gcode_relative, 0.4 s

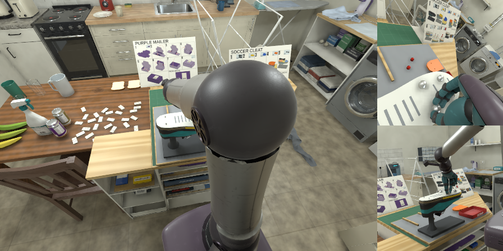R 465 -60 230, -1 1 -100, 35 -94 -1, 10, tips 17 32 124, 23 56 125, 6 58 125, -10 40 59, -21 41 54. Base. Camera 16 131 754, 62 -21 -76, -31 -95 0

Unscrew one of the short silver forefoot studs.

G91 G1 X-0.8 Y0.8 Z-0.2 A0.2 B0.2 C29.0 S0.0
M100 (ring) -0.4 1.3 -2.3
M100 (little) -0.1 0.5 -1.4
